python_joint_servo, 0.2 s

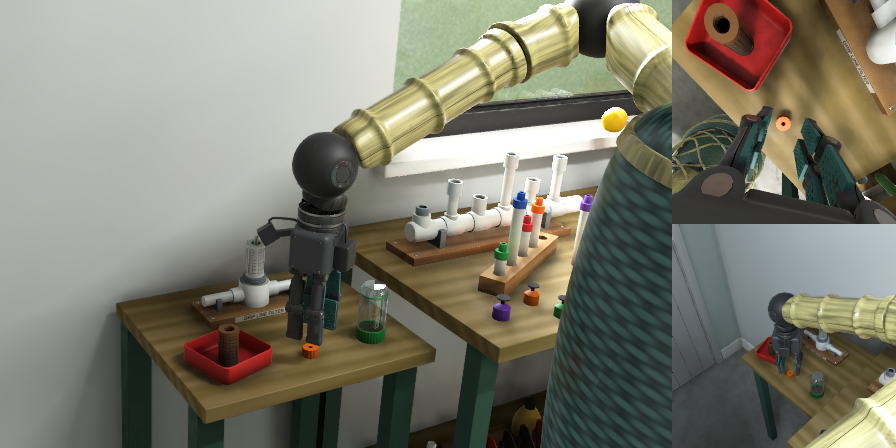R joints 110 25 63 116 -81 -66 -124, 614 24 52, 1 0 -100, 47 -88 0, 40. Torso joints 402. Camera -259 755 646, 70 -61 -36, -63 -77 7
arm.servo_j([1.922, 0.437, 1.099, 2.017, -1.411, -1.154, -2.159])
arm.gripper.move(0.040)
torso.move(0.402)

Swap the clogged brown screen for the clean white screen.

arm.servo_j([1.915, 0.434, 1.090, 2.015, -1.421, -1.144, -2.156])
